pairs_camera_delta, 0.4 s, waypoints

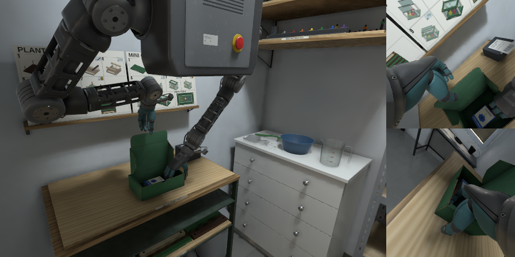R -74 248 1035, -5 92 38, -81 18 -55, 63, tips 15 8 124, 21 86 125, 4 86 125, -12 86 122. L -199 5 976, -2 96 28, 44 26 -86, 41, tips 15 -18 125, 22 -73 125, 4 -75 125, -13 -76 122. Base. Camera 1446, 2 -96 -29

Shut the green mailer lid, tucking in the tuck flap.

R: position x=+1 y=+8 z=+2 rotation rx=+1.3 ry=+0.6 rz=-1.1 grip=+5 thumb thumb_x=+0 thumb_y=+1 thumb_z=+0 index index_x=+1 index_y=+10 index_z=+1 middle middle_x=+0 middle_y=+0 middle_z=+0 ring ring_x=+0 ring_y=-1 ring_z=+0 | L: position x=-22 y=+10 z=+33 rotation rx=-0.4 ry=+0.1 rz=-0.3 grip=+1 thumb thumb_x=+0 thumb_y=+0 thumb_z=+0 index index_x=-1 index_y=-1 index_z=+0 middle middle_x=+0 middle_y=+0 middle_z=+0 | base forward=+0 left=+0 turn_left=+0.0
